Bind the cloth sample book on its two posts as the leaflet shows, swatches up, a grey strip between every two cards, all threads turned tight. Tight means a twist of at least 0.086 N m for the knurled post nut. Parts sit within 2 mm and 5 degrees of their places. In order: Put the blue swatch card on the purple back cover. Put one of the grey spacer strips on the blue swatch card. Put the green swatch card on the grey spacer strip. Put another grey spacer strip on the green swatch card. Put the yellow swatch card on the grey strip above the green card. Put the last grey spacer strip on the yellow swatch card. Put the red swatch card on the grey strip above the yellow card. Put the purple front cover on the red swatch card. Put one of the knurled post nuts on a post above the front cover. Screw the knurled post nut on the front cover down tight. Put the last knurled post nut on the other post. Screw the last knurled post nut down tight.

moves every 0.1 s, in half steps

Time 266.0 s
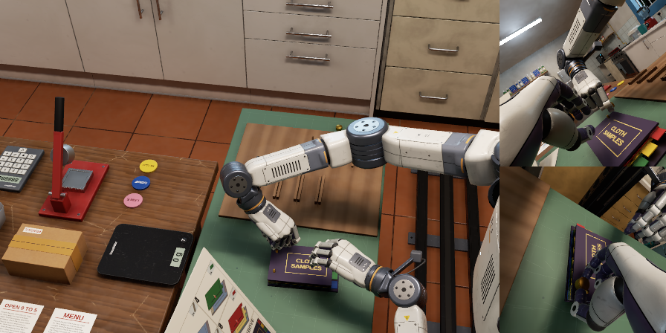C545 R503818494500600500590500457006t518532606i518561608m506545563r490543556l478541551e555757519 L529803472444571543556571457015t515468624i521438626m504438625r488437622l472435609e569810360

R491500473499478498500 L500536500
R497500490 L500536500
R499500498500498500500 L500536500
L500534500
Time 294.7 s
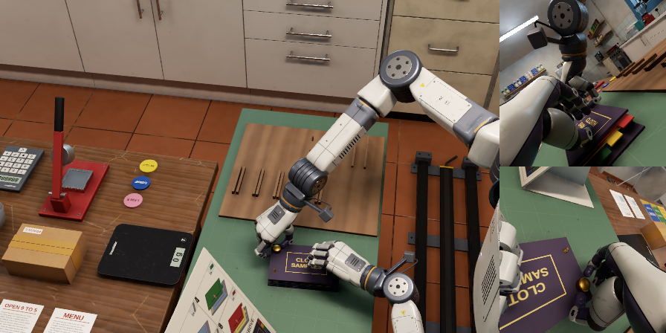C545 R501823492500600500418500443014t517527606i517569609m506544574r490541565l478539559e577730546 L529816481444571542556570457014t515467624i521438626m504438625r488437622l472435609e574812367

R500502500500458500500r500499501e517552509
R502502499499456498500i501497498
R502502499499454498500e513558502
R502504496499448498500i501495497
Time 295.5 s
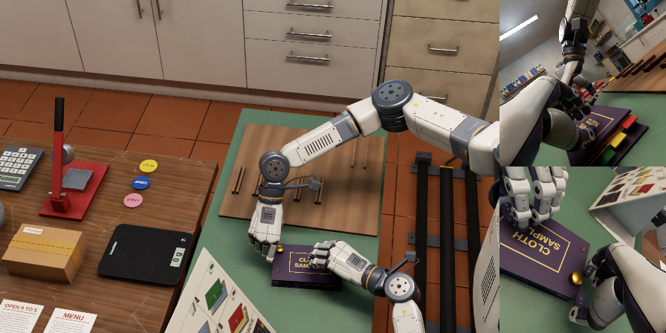C545 R499823492499600500490500401014t517526606i517568608m506544574r490540566l479539560e572749540 L530816481444571543557570457017t518470624i521438626m504438625r488437622l472435609e575813367

R512502493501384497500i501495497e419510423 L491524501t497524502
R505500497502384499500e421504415 L491522501t495523502
R500502500502386499500i500502501 Lt494523502
R499502503502388499500i499503502e433494416 Lt493522502
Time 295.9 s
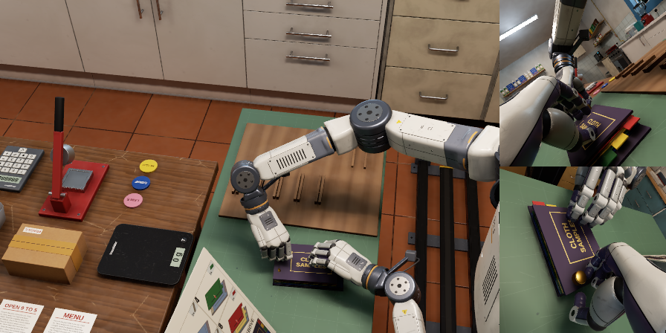C545 R501822491499600499565500424012t517527606i518564606m506544574r490540566l479539560e557750524 L530815481444571543557570457017t519470624i521438626m504438625r488437622l472435609e574812368

R500502504503406498500i499503502
R499502505503432498500i500502501 Lt492520502
R499504505501462497500 Lt491520502
Ri500499500 Lt490520502
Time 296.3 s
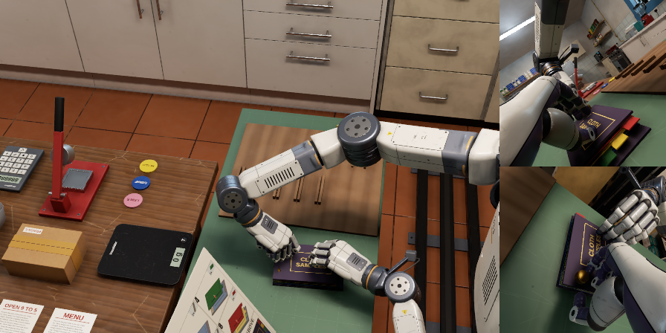C545 R502822491500600499594500466015t517527606i517569608m506544574r490540566l479539560e550749514 L530815481445571543557570457017t518470625i521438626m504438625r488437622l472435609e575812368

L490524499t490519502
Ri500497500 Lt490519501
Ri500497499
hold
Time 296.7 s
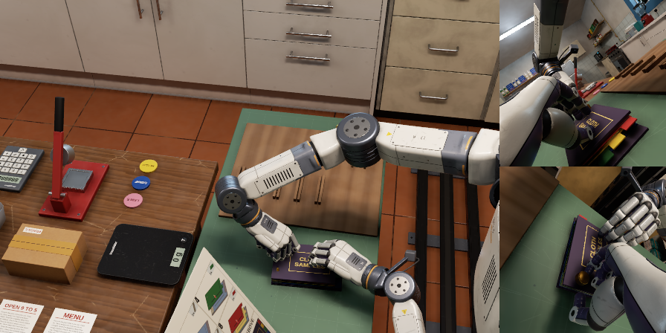C545 R502822491500600499594500466014t517526606i517568608m506544574r490540566l479539560e550749514 L530816482444571543557570457015t515468624i521438626m504438625r488437622l472435609e575812368

hold
R497498502 L491522496
R498494504
R500486504
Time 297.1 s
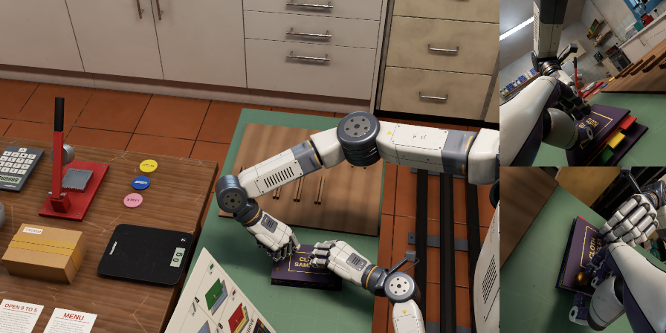C545 R502821491500600500594500466014t517526606i517568608m506544574r490540566l479539560e550749514 L530816481444571543557570457014t515467624i521438626m504438625r488437622l472435609e575812368

R502482503 L492522498
R505488504
R507502503i500499499
R505516501i500501500 L491522496
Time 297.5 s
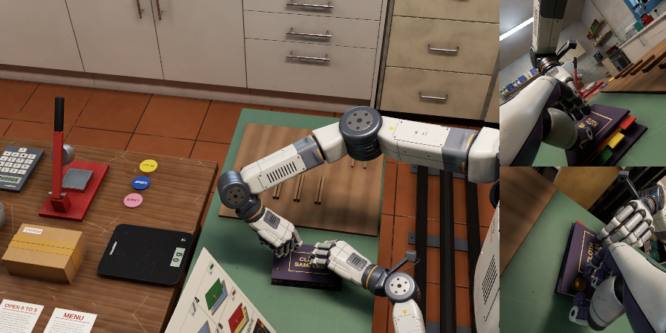C545 R504819492500600500594500466013t517527606i517566607m506544574r490540566l479539560e551747517 L530816482444571543557570457014t515467624i521438626m504438625r488437622l472435609e575812368

R501522502
R498520501
R497514502
hold
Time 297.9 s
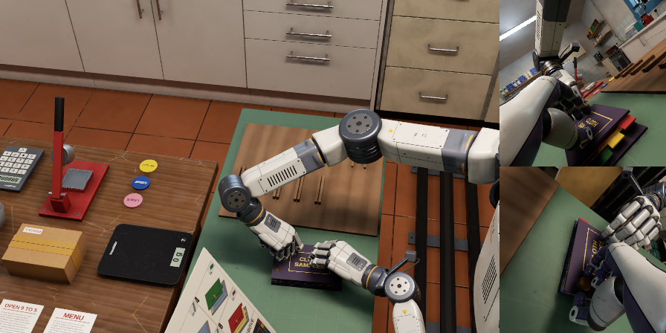C545 R504822492500600499594500466014t517527606i517567608m506544574r490540566l479539560e551749517 L530816482444571543557570457014t515467624i521438626m504438625r488437622l472435609e575812368

hold
R497504499 L491524496t493522502
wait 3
Lt493523502
Lt493523501
hold
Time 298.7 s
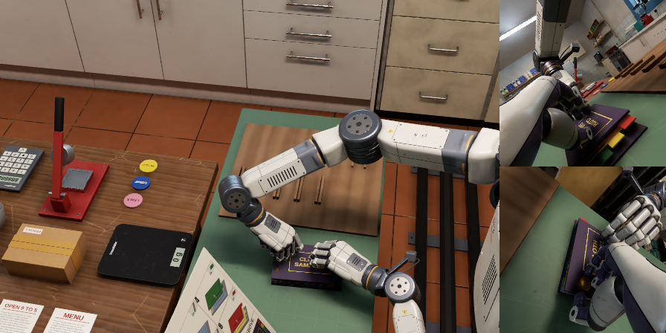C545 R504823492500600499594500466014t517527606i517567608m506544574r490540566l479539560e551749516 L530816481444571543557570457014t515467624i521438626m504438625r488437622l472435609e575812368

R496502500
Lt493524502
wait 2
Rt501505500i501495500 Lt493524503
R498502501502502499500
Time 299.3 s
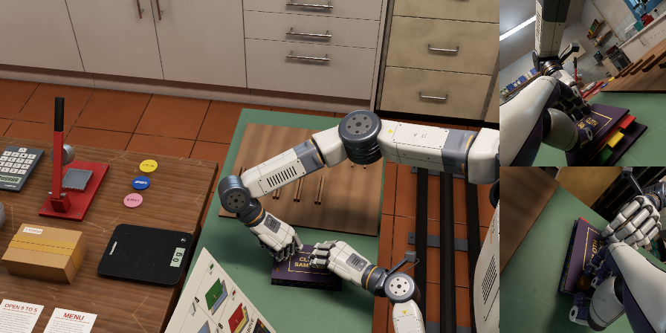C545 R504823492500600499594500466014t517527606i517567608m506544574r490540566l479539560e551749516 L530816481444571543557570457014t515467623i521438626m504438625r488437622l472435609e575812368

hold
R498502501500502500500i500495500 Lt494524503
R497502502500504500500t500497500i500499500
R497502502500508500500t500501498i500497498m500500499r500500499l500501499
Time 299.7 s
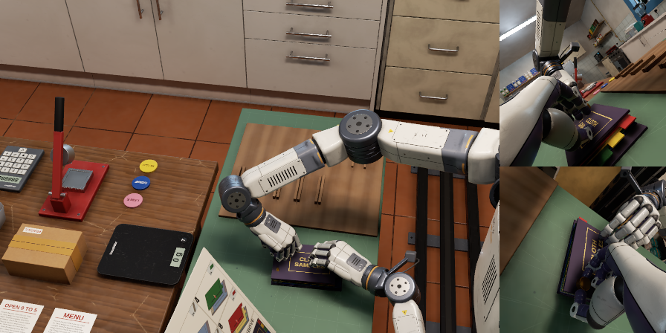C545 R504822492500600500593500464008t518530607i518562608m506544574r490540566l479539560e551749517 L530816481444571543557570457014t515467624i521438626m504438625r488437622l472435609e575812368

R496504500500528500500t500505497i501494496m500500497r500500497l500500497e508496514
R496504500500552500500t501508496i502491495l501500497
R495502503500580500500m500500497r500500497l501500497
R495502503498598501500t501508498i502491497m500500497r500500497l501501497e551504570 Lt493525502
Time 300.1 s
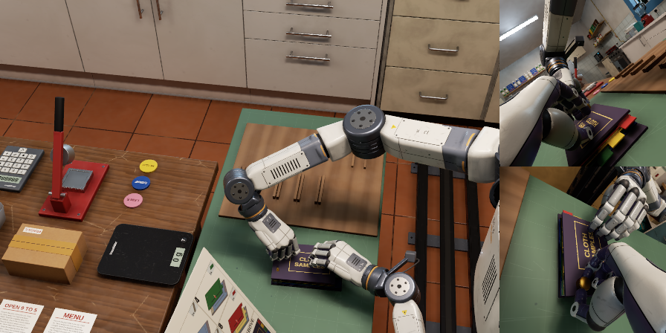C545 R504823491500600501576501435006t518531605i519561607m506544571r490540563l479539557e555750522 L530816481444571543557570457014t515467624i521438626m504438625r488437622l472435609e575812368

R496502505498610501500i501491497m500500497
R496502505498612501500m500500497r500500497l500500498
R496504505498612501500t501508496m500500497r500500497l500500498e581492577
R496504505498610501500
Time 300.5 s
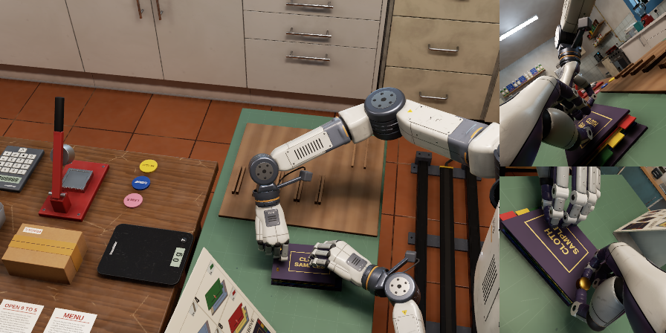C545 R503823492500600501508501400005t518532606i518561607m507544567r490540559l479540554e570749538 L530816481444571543557570457014t515467624i521438626m504438625r488437622l472435609e575812368

R498504504498604501500m500500497r500501498l500501498
R497504502498596501500e554458542
R497504502498580501500e524438525
R497504499498558501500m500501498r499501499l500501499e501436509
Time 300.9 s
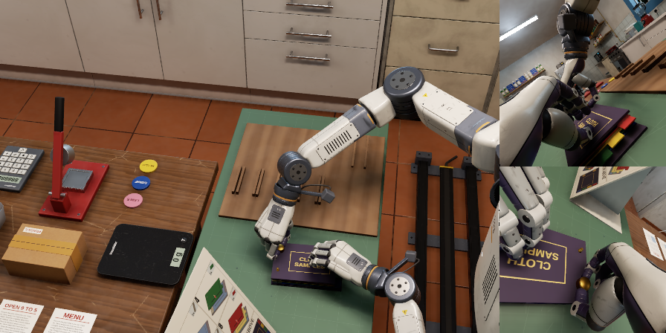C545 R503823493500600500444500417005t518532606i518561607m507544564r491541557l479541552e580741547 L530816482444571543556570457014t515467624i521438626m504438625r488437622l472435609e575812368

R497504499500544500500e490444499 Lt494526502
R496504500500538500500e484444493 Le499498498
R496504500500536500500r500501499
R497504502502536499500e484460489 Lt495526502
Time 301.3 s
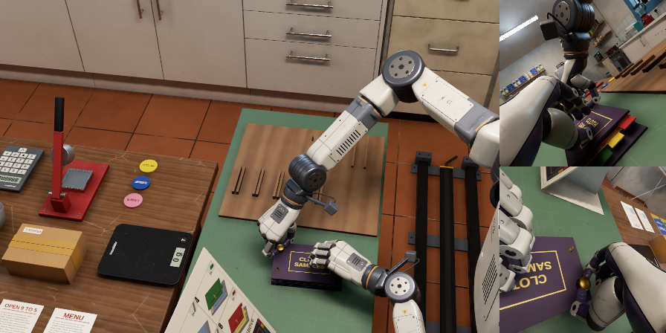C545 R503823493500600500422500437005t518532606i518561608m507545563r490542557l478541551e578729546 L530816481444571543556570457014t515467624i521438626m504438625r488437622l472435609e575812368

R497504499501538497500
R497504499501542497500
R496504500500544500500
R496504500501544502500
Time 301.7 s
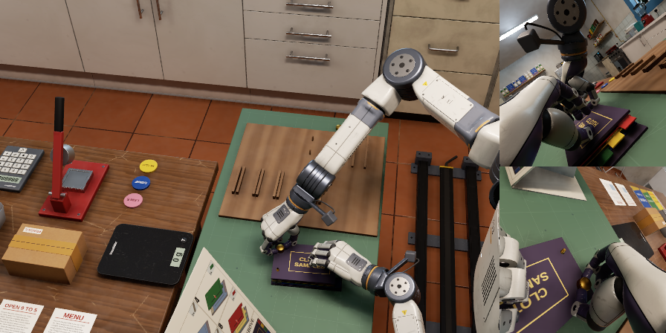C545 R504823493501600499409500458005t517532606i518561608m507545563r490542556l478541551e580731547 L530816481444571543557570457014t515467624i521438626m504438625r488437622l472435609e574813368

R496504500503546501500
R497504502502562499500
R497504502502588499500e482544485
R497504502502606499500
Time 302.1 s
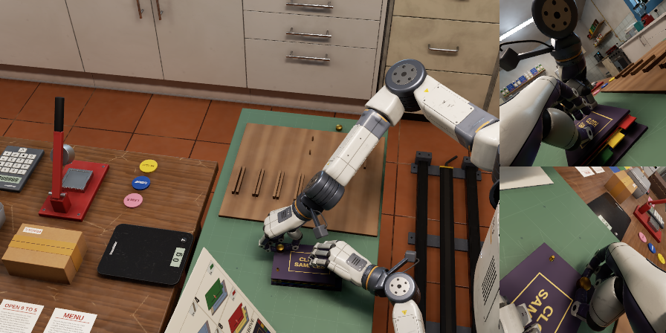C545 R504823493501600499400501505005t517532606i518561608m507545563r490542556l478541551e581739547 L530816481444571543557570457014t515467624i521438626m504438625r488437622l472435609e574813368

R496504500503612501500e440538455
R496504500503614501500
R496504500502614499500e430536437
R496504500503614498500 Lt495527502
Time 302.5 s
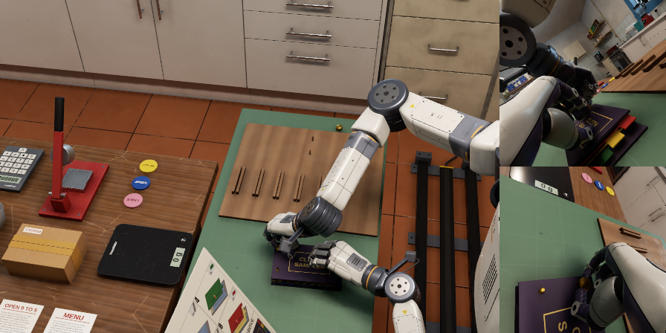C545 R505823493499600498433501575005t517532606i518561608m507545563r490542556l478541551e569747538 L530816481444571543556570457014t515467624i521438626m504438625r488437622l472435609e575812368

R496502500502614496500e439536429
R496502500502600496500
R496504500501576497500
R496504500501548497500
